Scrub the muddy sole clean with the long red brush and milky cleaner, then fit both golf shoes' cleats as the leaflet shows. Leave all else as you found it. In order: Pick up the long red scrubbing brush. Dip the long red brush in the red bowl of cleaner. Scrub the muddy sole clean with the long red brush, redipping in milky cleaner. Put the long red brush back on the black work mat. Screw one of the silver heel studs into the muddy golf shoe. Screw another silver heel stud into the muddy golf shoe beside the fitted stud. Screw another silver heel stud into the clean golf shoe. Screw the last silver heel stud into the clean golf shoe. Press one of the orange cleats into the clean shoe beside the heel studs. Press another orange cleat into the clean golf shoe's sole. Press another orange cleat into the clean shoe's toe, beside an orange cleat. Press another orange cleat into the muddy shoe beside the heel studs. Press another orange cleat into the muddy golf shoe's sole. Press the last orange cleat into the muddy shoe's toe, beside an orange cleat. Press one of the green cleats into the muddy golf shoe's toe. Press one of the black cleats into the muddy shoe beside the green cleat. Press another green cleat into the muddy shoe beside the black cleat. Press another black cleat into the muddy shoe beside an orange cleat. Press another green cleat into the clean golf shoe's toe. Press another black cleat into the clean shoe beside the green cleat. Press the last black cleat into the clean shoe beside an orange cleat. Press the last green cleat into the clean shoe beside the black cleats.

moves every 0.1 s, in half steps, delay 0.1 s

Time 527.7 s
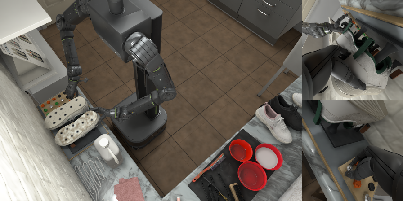C561 R375809427500600500456500410007t513525605i513553606m505537562r492534555l482533550e371725510 L415787378425493434566500425066t513506604i518430605m503426606r490425602l477428592e523746404

Rt501511496i502489496m500500497r500500497l500500498 Lm501515498l500501500
Rt501513496i502488496l501500498
R502496500t501513496i502487496m500500497l501500498
R502486500m500500497r500500498l501501498e490490500
R502468500r500500498 Li499517498l500503501
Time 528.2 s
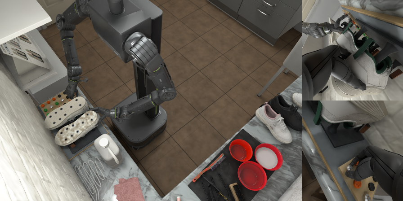C561 R375808427500600500456500410006t513526604i513552606m505537558r492534552l482533547e371724510 L415787378425493434566500425066t513506604i518430605m504426606r490425602l477427592e523746404

R502438498500494500500m500500497r500500498l500500498
R504406492500486498500
R508382488500478498500m500500498r500500498l500500498
R509368484502472498500m500500498r500500498 Lt498465501m501516497l501501500
R511360482502470498500e454420506
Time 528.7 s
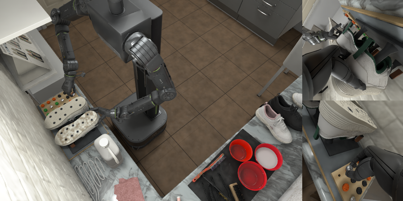C561 R376790425500600500465500406006t513526604i513552606m506537555r492533549l482534545e364714513 L415787378425493434566500425066t513506604i517430606m504426606r490425602l477428592e523746404

R513358477502468496500m500500498r500501498l500501498
R521368467502466496500
R532384449502462496500
R551422424502460496500
R566456399502458496500
